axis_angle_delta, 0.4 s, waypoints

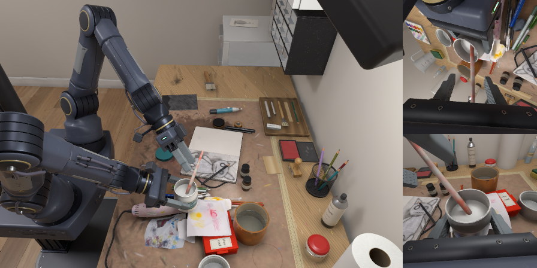R 500 -150 112, 89 3 -45, 3 -100 -1, 68. L 507 -104 207, 55 -44 -71, 10 88 -47, 55. Camera 568 -639 830, -3 73 -68, 100 4 0

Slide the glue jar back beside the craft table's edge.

right position: 0.3 0.2 0.1; rotation: 0.08 -0.69 -0.72 0.7; gripper: 5.9
left position: -2.8 2.4 3.5; gripper: 5.9
